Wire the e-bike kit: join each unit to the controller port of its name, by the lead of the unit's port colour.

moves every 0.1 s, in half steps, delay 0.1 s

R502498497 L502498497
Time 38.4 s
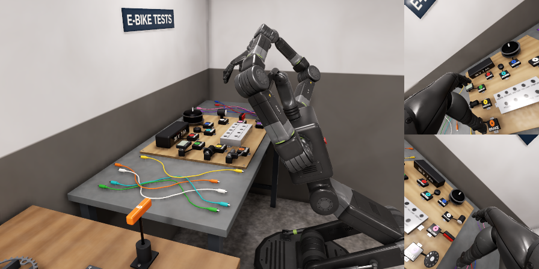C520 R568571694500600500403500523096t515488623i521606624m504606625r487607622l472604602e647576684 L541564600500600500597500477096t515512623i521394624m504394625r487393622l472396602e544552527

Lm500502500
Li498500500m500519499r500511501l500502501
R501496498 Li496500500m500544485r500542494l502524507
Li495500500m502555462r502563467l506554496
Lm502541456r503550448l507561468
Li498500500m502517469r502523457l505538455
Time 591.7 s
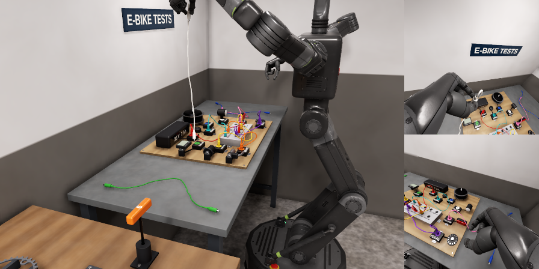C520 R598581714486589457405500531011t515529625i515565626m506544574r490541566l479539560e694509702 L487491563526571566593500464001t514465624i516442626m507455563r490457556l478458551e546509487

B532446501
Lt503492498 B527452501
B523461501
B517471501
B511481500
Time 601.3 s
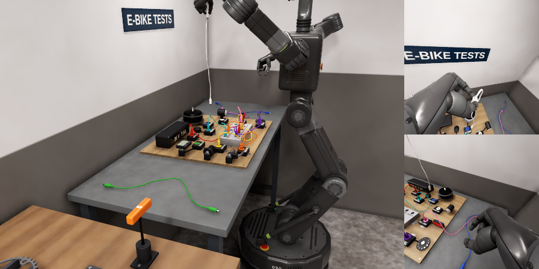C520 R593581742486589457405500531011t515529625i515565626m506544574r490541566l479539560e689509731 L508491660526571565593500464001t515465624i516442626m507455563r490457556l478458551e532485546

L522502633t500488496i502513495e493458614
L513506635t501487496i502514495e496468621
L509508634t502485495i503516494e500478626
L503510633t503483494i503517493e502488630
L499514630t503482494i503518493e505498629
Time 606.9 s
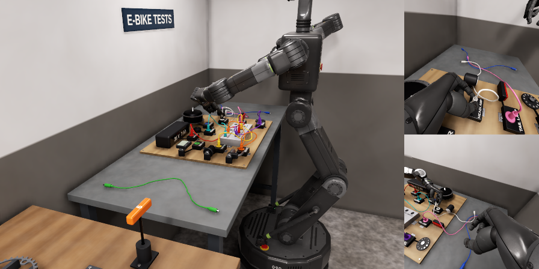C520 R593581742486589457405500531011t515529625i515565626m506544574r490541566l479539560e689509731 L525627688568572511516500401002t515466624i516443625m507455563r490457556l478458551e520574589

hold
hold
L499500497
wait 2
Lt500491497
Lt501489497i502509497
L500498500502500504500t501486495i502513495
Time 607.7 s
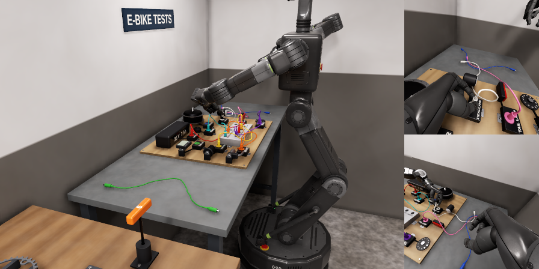C520 R593581742486589457405500531011t515529625i515565626m506544574r490541566l479539560e689509731 L525627689569572510515500401001t515465624i516443625m507455563r490457556l478458551e520574589

L500498500502500508500
L501504498t502486495
L499512497i502514495
L501514498502500501500
L500510500
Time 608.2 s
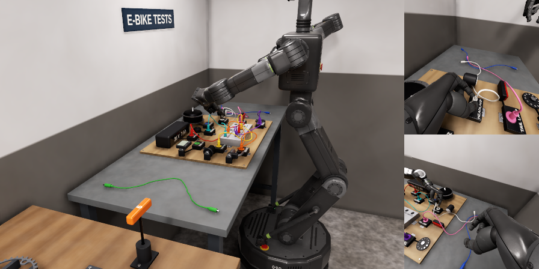C520 R593581742486589457405500531011t515529625i515565626m506544574r490541566l479539560e689509731 L525629689566574511515501401001t515465624i516443625m507455563r490457556l478458551e520575588

L498508499
L498506499
L497506498
L495504497t502485495i503515494
Lt501482494i503518493
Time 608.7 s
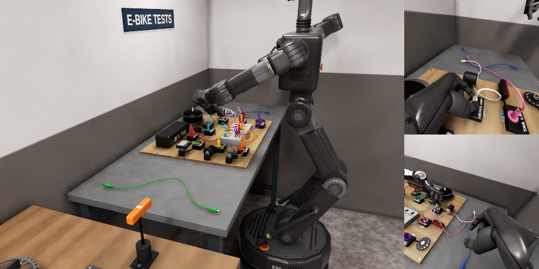C520 R593581742486589457405500531011t515529625i515565626m506544574r490541566l479539560e689509731 L525631689566575512515502401001t516465624i516443625m507455563r490457556l478458551e521576589

L495502497t502479492i504521491
Lt502476490i504524489
Lt502473488i505526487
Lt503471486i506529485
Lt503471487
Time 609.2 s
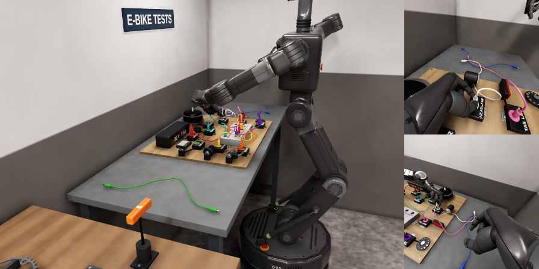C520 R593581742486589457405500531011t515529625i515565626m506544574r490541566l479539560e689509731 L524631689566575512515502401000t515464624i517443625m507455563r490457556l478458551e521576589

hold
L499504497
L500508496e498496503
L499512494e501498503
L498508496i504522488
